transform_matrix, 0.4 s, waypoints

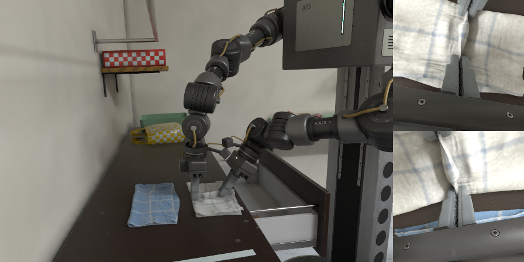R 590 -24 814, 7 -2 -100, 30 95 0, 3. L 508 0 817, 56 -18 -81, -30 -95 1, 3. Base. Camera 896 662 1162, -41 -89 -20, -90 43 -4
right matrix: -0.952 0.299 0.066 0.590 0.299 0.954 -0.020 -0.024 -0.069 0.001 -0.998 0.814; gripper: 0.003
left matrix: 0.774 -0.297 0.559 0.508 -0.237 -0.955 -0.179 0.000 0.587 0.006 -0.810 0.817; gripper: 0.003
base: 0.000 0.000 0.000

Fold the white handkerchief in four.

right matrix: -0.951 0.299 0.075 0.590 0.299 0.954 -0.021 -0.024 -0.077 0.003 -0.997 0.845
left matrix: 0.768 -0.298 0.568 0.509 -0.238 -0.955 -0.179 0.001 0.595 0.003 -0.804 0.848
base: 0.000 0.000 0.001
